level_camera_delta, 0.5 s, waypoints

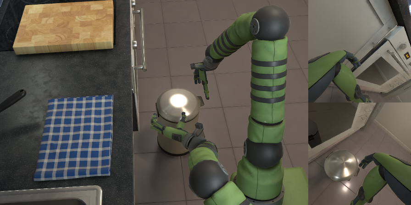R 188 1125 1048, 5 97 -25, -21 26 94, 118, tips 15 -28 141, 23 110 144, 6 110 144. L 37 1133 904, -12 26 96, 99 2 12, 104, tips 15 19 143, 23 -100 144, 6 -100 144. Camera 1624, -2 76 65, 100 2 0

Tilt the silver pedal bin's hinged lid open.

R500526500 L500526500500500500501t500501500i500500500m500500500
